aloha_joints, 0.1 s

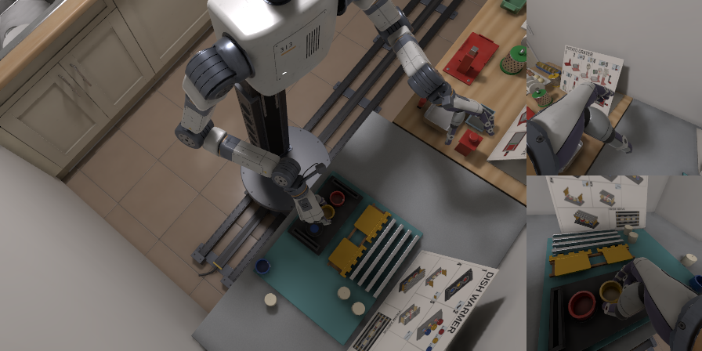R joints -18 16 -21 114 -11 -49 68, 417 -129 50, 21 42 -88, 90 -44 0, 28, tips 15 16 124, 14 74 125, 6 45 63, -10 43 55, -22 42 50. L joints 5 30 -16 127 -11 -85 98, 534 287 260, 59 -20 -78, -45 -89 -11, 96, tips 15 12 123, 21 -106 124, 4 -106 125, -13 -107 122, -28 -104 102. Torso joints 897. Base. Camera 650 -416 1421, -32 14 -94, 61 79 -9
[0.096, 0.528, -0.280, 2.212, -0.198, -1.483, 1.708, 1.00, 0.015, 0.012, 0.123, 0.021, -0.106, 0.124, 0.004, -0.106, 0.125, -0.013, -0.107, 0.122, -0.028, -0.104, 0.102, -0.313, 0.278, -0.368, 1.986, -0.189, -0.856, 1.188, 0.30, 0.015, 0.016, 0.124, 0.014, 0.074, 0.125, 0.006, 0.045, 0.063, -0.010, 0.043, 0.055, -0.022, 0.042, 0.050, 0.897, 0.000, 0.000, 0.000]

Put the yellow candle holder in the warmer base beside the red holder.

[0.095, 0.529, -0.278, 2.212, -0.195, -1.483, 1.708, 1.00, 0.015, 0.012, 0.123, 0.021, -0.106, 0.124, 0.004, -0.106, 0.125, -0.013, -0.107, 0.122, -0.028, -0.104, 0.102, -0.348, 0.313, -0.345, 1.957, -0.134, -0.707, 1.232, 0.14, 0.016, 0.034, 0.121, 0.017, 0.057, 0.122, 0.006, 0.045, 0.063, -0.010, 0.044, 0.055, -0.022, 0.042, 0.050, 0.896, 0.000, 0.000, 0.000]
